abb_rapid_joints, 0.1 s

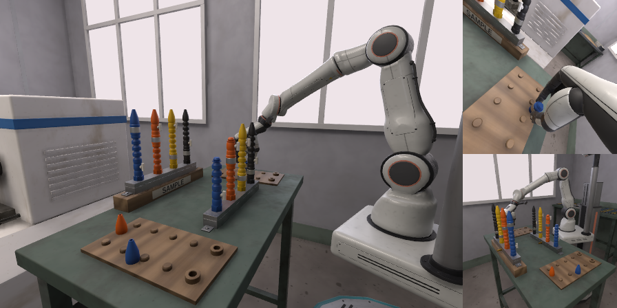R joints -1 8 110 23 38 -62, 635 95 864, 0 0 -100, 86 50 0, 10, tips 22 43 176, 22 86 178, 9 62 98, -14 57 88, -30 57 79. Torso joints 352. Base. Camera -70 804 1108, 73 -65 -20, -66 -75 1
MoveAbsJ [-1.1,8.4,110.0,23.3,38.0,-62.4], vmax, fine, tool0;
g_MoveTo 10.0;
Set_thumb [21.5,42.8,176.1];
Set_index [22.3,86.0,177.7];
Set_middle [9.2,62.1,98.4];
Set_ring [-14.0,57.2,88.0];
Set_little [-30.0,57.0,79.1];
Set_torso [351.6];
Set_base [0.0,0.0,0.0];

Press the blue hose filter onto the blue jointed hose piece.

MoveAbsJ [-1.4,7.1,108.6,20.3,40.4,-60.0], vmax, fine, tool0;
g_MoveTo 0.0;
Set_thumb [22.3,56.9,172.5];
Set_index [24.1,73.0,173.8];
Set_middle [9.2,62.1,94.6];
Set_ring [-14.0,58.2,84.0];
Set_little [-29.5,58.0,76.1];
Set_base [0.1,0.0,0.0];
